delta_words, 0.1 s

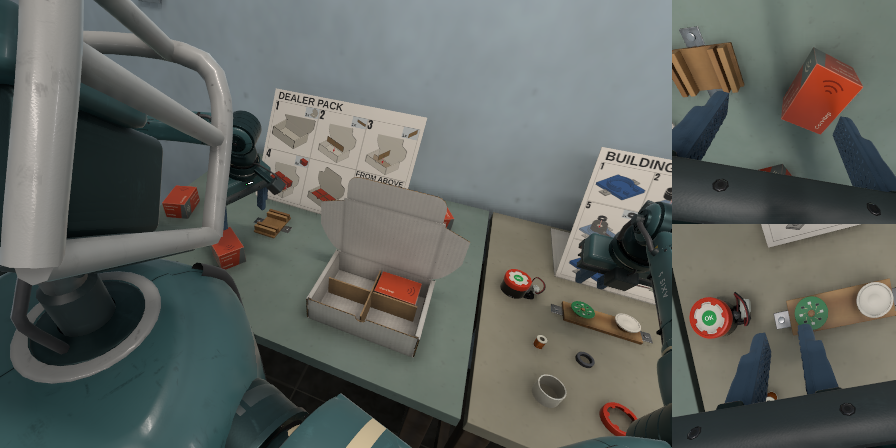R 490 480 449, 16 91 39, 93 0 -38, 25. L -187 491 629, -14 98 14, -69 1 -73, 90. Base. Camera 1387, 2 63 77, 100 -4 0

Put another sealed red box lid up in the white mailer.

R right 0 L left 41 down 1 away 37 ccw 9 B500500500
